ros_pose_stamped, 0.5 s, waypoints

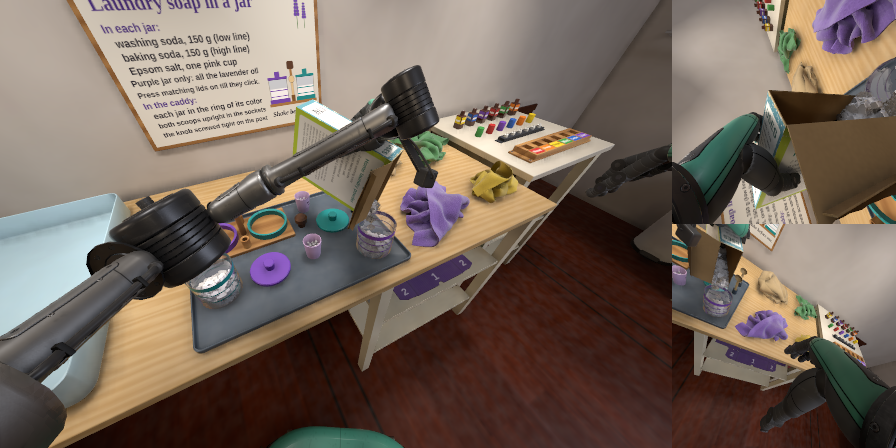R 397 -391 282, 0 1 -100, 97 25 0, 96, tips 15 -12 123, 21 106 124, 4 106 125, -13 107 122, -28 104 102. L 614 1 263, 40 69 -61, -84 54 5, 49, tips 15 -13 125, 21 -77 125, 5 -77 125, -12 -76 122, -27 -75 109. Base. Head 3 37. Camera 143 5 496, 71 4 -70, 5 -100 -1
right_pose: {position: {x: 0.3973, y: -0.3908, z: 0.2822}, orientation: {x: -0.611, y: -0.792, z: -0.002, w: 0.002}}
right_gripper: {position: 0.0960}
right_thumb: {thumb_x: 0.0151, thumb_y: -0.0121, thumb_z: 0.1231}
right_index: {index_x: 0.0211, index_y: 0.1057, index_z: 0.1242}
right_middle: {middle_x: 0.0040, middle_y: 0.1063, middle_z: 0.1253}
right_ring: {ring_x: -0.0125, ring_y: 0.1067, ring_z: 0.1216}
right_little: {little_x: -0.0281, little_y: 0.1044, little_z: 0.1022}
left_pose: {position: {x: 0.6140, y: 0.0007, z: 0.2631}, orientation: {x: -0.420, y: 0.792, z: 0.233, w: 0.376}}
left_gripper: {position: 0.0488}
left_thumb: {thumb_x: 0.0151, thumb_y: -0.0133, thumb_z: 0.1245}
left_index: {index_x: 0.0208, index_y: -0.0773, index_z: 0.1251}
left_middle: {middle_x: 0.0049, middle_y: -0.0769, middle_z: 0.1252}
left_ring: {ring_x: -0.0125, ring_y: -0.0762, ring_z: 0.1216}
left_little: {little_x: -0.0269, little_y: -0.0752, little_z: 0.1090}
base: {forward: 0.0000, left: 0.0000, turn_left: 0.000}
head: {pan: 0.050, tilt: 0.645}

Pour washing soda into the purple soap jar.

right_pose: {position: {x: 0.3959, y: -0.3912, z: 0.2823}, orientation: {x: -0.610, y: -0.793, z: -0.001, w: 0.000}}
right_thumb: {thumb_x: 0.0149, thumb_y: -0.0120, thumb_z: 0.1231}
left_pose: {position: {x: 0.6090, y: -0.0079, z: 0.2652}, orientation: {x: -0.418, y: 0.791, z: 0.233, w: 0.380}}
left_gripper: {position: 0.0336}
left_thumb: {thumb_x: 0.0128, thumb_y: -0.0442, thumb_z: 0.1175}
left_index: {index_x: 0.0201, index_y: -0.0604, index_z: 0.1214}
left_middle: {middle_x: 0.0054, middle_y: -0.0684, middle_z: 0.1232}
left_ring: {ring_x: -0.0123, ring_y: -0.0733, ring_z: 0.1212}
left_little: {little_x: -0.0266, little_y: -0.0740, little_z: 0.1090}
base: {forward: 0.0004, left: 0.0004, turn_left: 0.000}
head: {pan: 0.037, tilt: 0.643}
